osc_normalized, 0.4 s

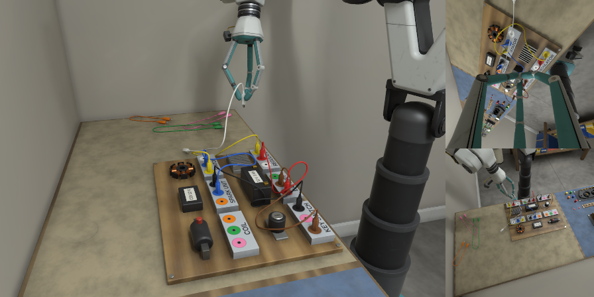R 280 -319 202, 25 28 -93, -92 38 -13, 6, tips 0 -9 199, 8 5 199, -9 5 199. Base. Camera 785 384 474, -48 -76 -44, -85 53 0

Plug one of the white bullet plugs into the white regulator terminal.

[-0.112, 0.240, -0.449, 0.014, -0.003, 0.022, 0.82, 0.000, 0.000, 0.000, 0.000, 0.000, 0.000, 0.000, 0.000, 0.000, 0.000, 0.000, 0.000]
